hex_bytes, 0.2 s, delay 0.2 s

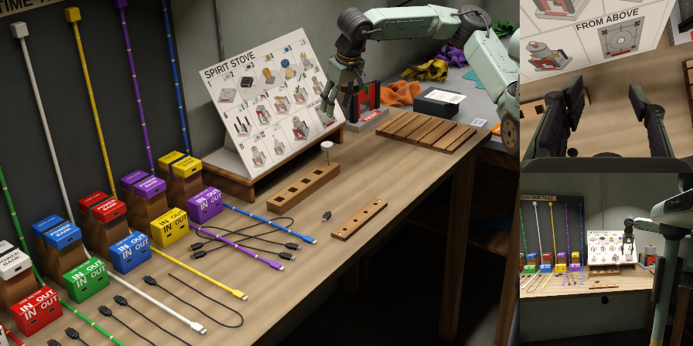R 160 665 1539, -17 95 25, 83 0 56, 58. Base. Camera 1703, -4 49 87, 100 8 0

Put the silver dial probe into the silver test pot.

7217018787E681280584E800800800
